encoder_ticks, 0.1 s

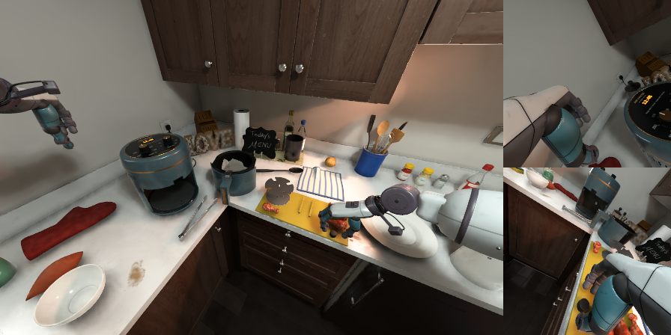R joints 80 79 -90 117 95 -39 -29, 526 -326 963, -1 0 -100, 54 84 0, 49, tips 21 23 153, 33 93 154, 9 93 154. L joints 15 108 4 120 62 -66 73, 600 550 1330, 21 13 -97, -82 -51 -25, 49, tips 22 -23 153, 30 -93 154, 6 -93 154. Torso joints 551. Base. Head 0 36. Camera 140 0 1547, 81 0 -59, 0 -100 0
2959,2950,1021,3375,3127,1602,1723,49,21,23,153,33,93,154,9,93,154,2222,3282,2089,3409,2748,1295,2874,49,22,-23,153,30,-93,154,6,-93,154,551,0,0,2048,2048,2458

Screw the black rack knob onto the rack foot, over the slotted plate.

2979,2942,977,3365,3122,1627,1718,50,21,23,153,33,93,154,9,93,154,2223,3282,2089,3409,2748,1296,2873,49,22,-23,153,30,-93,154,6,-93,155,551,0,0,2048,2048,2458
